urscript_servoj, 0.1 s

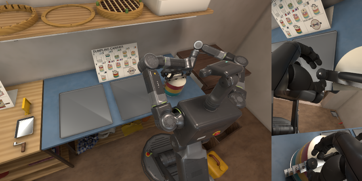R joints 106 45 -97 83 136 -97 -96, 435 -211 202, 0 2 -100, -73 68 1, 31, tips 15 24 124, 24 70 125, 6 70 125, -10 40 66, -22 39 60. L joints 121 5 -106 103 86 -96 130, 435 -10 202, 1 0 -100, -80 -60 0, 31, tips 15 -24 124, 23 -69 125, 6 -70 125, -10 -40 66, -21 -39 60. Torso joints 272. Base. Camera -223 500 985, 58 -22 -78, -30 -95 5
servoj([1.8450, 0.7849, -1.6955, 1.4450, 2.3693, -1.6959, -1.6799]) # right
rq_move(172) # right
set_thumb([0.015, 0.024, 0.124]) # right
set_index([0.024, 0.070, 0.125]) # right
set_middle([0.006, 0.070, 0.125]) # right
set_ring([-0.010, 0.040, 0.066]) # right
set_little([-0.022, 0.039, 0.060]) # right
servoj([2.1161, 0.0911, -1.8453, 1.7941, 1.4998, -1.6699, 2.2608]) # left
rq_move(173) # left
set_thumb([0.015, -0.024, 0.124]) # left
set_index([0.023, -0.069, 0.125]) # left
set_middle([0.006, -0.070, 0.125]) # left
set_ring([-0.010, -0.040, 0.066]) # left
set_little([-0.021, -0.039, 0.060]) # left
set_torso([0.272])
set_base([0.000, 0.000, 0.0000])

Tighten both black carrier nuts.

servoj([1.8449, 0.7091, -1.7168, 1.3960, 2.3490, -1.8090, -1.8532]) # right
rq_move(174) # right
set_little([-0.021, 0.039, 0.060]) # right
servoj([2.1134, 0.0196, -1.8690, 1.6924, 1.6110, -1.7431, 2.4191]) # left
set_thumb([0.014, -0.024, 0.124]) # left
set_middle([0.006, -0.069, 0.125]) # left
set_ring([-0.010, -0.041, 0.065]) # left
set_torso([0.270])
set_base([0.000, 0.000, 0.0001])
